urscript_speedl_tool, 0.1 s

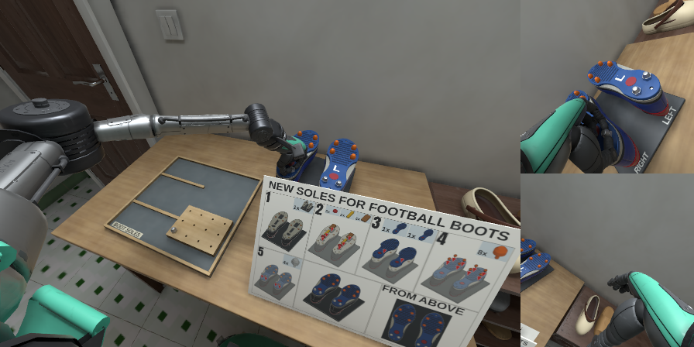R 463 3 208, 0 100 0, 34 0 94, 96, tips 15 -12 123, 21 106 124, 4 106 125, -13 107 122, -28 104 102. L 78 420 430, 0 100 -1, -78 -1 -62, 4, tips 18 -33 106, 18 -60 108, 7 -45 63, -10 -41 57, -22 -42 52. Base. Head 20 39. Camera 555, -3 71 71, 100 4 0

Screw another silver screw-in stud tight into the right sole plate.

speedl(in_tool([0.000, 0.000, 0.000, 0.00, 0.00, 0.00]), a=5) # right
rq_move(0) # right
set_thumb([0.000, 0.000, 0.000]) # right
set_index([0.000, 0.000, 0.000]) # right
set_middle([0.000, 0.000, 0.000]) # right
set_ring([0.000, 0.000, 0.000]) # right
set_little([0.000, 0.000, 0.000]) # right
speedl(in_tool([0.000, 0.000, 0.000, -0.06, -0.05, 1.48]), a=5) # left
rq_move(255) # left
set_thumb([0.000, 0.000, 0.000]) # left
set_index([0.000, 0.000, 0.000]) # left
set_middle([0.000, 0.000, 0.000]) # left
set_ring([0.000, 0.000, 0.000]) # left
set_little([0.000, 0.000, 0.000]) # left
set_base([0.000, 0.000, 0.00])
set_head([0.00, 0.00])
